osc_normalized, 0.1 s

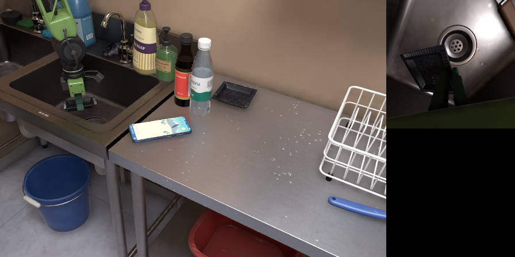R 704 31 670, 0 0 -100, -15 -99 0, 10. Base. Camera 538 -1038 1408, 40 68 -62, 88 -47 5

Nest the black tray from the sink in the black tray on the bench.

[0.025, -0.094, 0.119, 0.002, 0.000, 0.013, 1.00, 0.000, 0.000, 0.000]
